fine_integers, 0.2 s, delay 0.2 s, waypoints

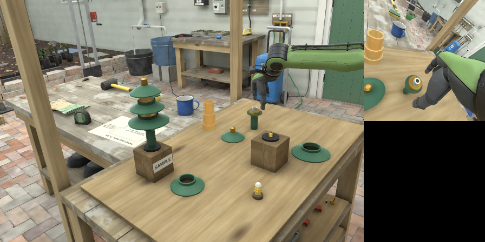R 487 -538 134, 3 -5 -100, 36 -93 6, 50, tips 15 2 124, 15 91 125, 6 44 74, -10 40 66. Base. Camera 447 568 546, 27 -87 -40, -96 -27 -7
48709,-53807,13433,30287,5653,367,5018,1532,224,12445,1503,9130,12537,613,4354,7427,-989,4013,6621,0,0,0

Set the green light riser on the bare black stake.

49590,-55034,12708,30972,4534,-39,5036,1527,214,12443,1501,9147,12535,614,4371,7489,-1009,4013,6682,-15,0,-4
